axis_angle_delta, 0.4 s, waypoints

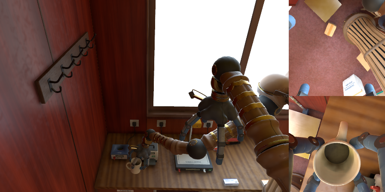R 823 -360 154, 38 14 -91, -40 -87 -30, 73, tips 0 -46 177, 45 1 177, 1 47 177, -47 -1 177. L 489 100 862, 0 0 -100, 0 -100 0, 195, tips 0 110 179, 110 0 179, 0 -110 179, -110 0 179. Camera 724 691 1413, 3 -85 -53, -100 -3 -1

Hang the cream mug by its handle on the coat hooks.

right position: 1.0 -0.6 9.5; rotation: 0.85 -0.50 0.20 7.2; gripper: 5.8; thumb: 0.0 1.8 -0.7; index: -2.7 -0.3 -1.1; middle: -0.3 -2.9 -1.1; ring: 3.0 0.3 -1.2
left position: -0.1 0.1 0.0; rotation: -0.05 -1.00 0.00 0.1
